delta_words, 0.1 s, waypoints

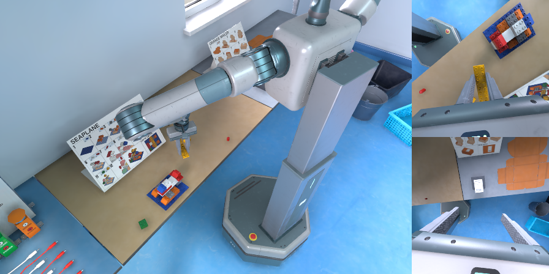R 510 618 1472, 0 100 0, 81 0 59, 128. L -107 1058 871, 0 100 0, -92 0 -39, 31. Base. Camera 1168, 0 74 67, 100 0 0

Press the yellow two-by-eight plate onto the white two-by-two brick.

R right 1 tipaway 0 L left 26 up 5 near 87 tipnear 1 ccw 13 close 31 B500500500
